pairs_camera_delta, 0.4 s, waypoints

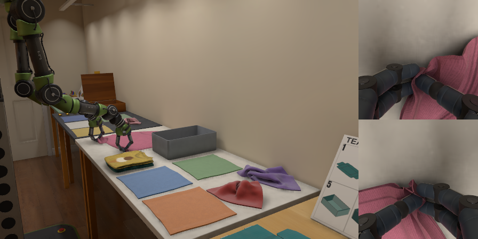R -317 173 1732, 3 98 20, -94 10 -32, 0, tips 0 -4 141, 12 6 144, -12 6 144. L -539 132 1959, 3 98 21, 77 -16 62, 0, tips 0 5 140, 12 -7 144, -12 -7 144. Base. Camera 538, -3 -98 -21

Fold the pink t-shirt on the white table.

R: position x=-9 y=-7 z=-7 rotation rx=+0.0 ry=+0.0 rz=+0.1 thumb thumb_x=+0 thumb_y=+21 thumb_z=-13 index index_x=+0 index_y=-18 index_z=-9 middle middle_x=+0 middle_y=-19 middle_z=-10 | L: position x=-9 y=-8 z=-7 thumb thumb_x=+0 thumb_y=-20 thumb_z=-12 index index_x=+0 index_y=+18 index_z=-9 middle middle_x=+0 middle_y=+18 middle_z=-9 | base forward=+0 left=+0 turn_left=+0.0
